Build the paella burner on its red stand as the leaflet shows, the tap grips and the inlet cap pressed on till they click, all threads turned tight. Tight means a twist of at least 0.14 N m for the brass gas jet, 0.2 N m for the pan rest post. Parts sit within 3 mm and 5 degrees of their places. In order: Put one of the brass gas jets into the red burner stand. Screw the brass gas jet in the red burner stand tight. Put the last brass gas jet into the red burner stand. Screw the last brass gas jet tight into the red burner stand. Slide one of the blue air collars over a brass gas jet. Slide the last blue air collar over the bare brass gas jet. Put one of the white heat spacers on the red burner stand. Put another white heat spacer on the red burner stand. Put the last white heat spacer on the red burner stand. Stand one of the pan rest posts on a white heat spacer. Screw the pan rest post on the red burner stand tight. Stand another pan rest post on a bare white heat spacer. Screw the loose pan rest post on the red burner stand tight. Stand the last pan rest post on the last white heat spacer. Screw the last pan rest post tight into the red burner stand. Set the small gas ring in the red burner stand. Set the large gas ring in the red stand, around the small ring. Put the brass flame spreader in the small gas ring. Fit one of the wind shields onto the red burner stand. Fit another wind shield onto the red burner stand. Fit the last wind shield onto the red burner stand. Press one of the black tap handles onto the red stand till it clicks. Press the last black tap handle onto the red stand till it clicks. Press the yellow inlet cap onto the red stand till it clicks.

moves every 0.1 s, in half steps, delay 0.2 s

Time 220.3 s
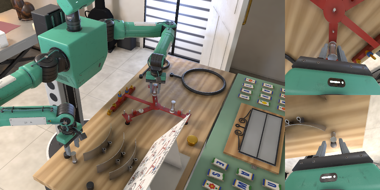C539 R430735442500600500452500412044e338673432 L525739556500600500401500510031e547680647

L498500501500432500500e501500497
L499498503500404500500
L499498503500396500500
L499498503500394500500
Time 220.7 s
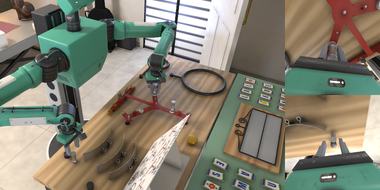C539 R430735442500600500452500412044e338673432 L525739556500600500406500467031e547680647

L499498503500392500500e500500496
L499500503500392500500
L498500501500394500500
L498498501498394501500
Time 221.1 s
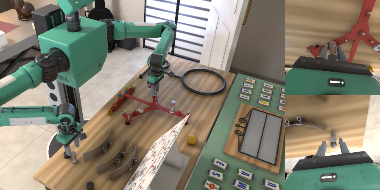C539 R430735442500600500452500412044e338673432 L525739556500600500460500408031e547681647

L499498503498394501500
L499500503500394500500e500506500
L499500503500394500500
L499498503500394500500
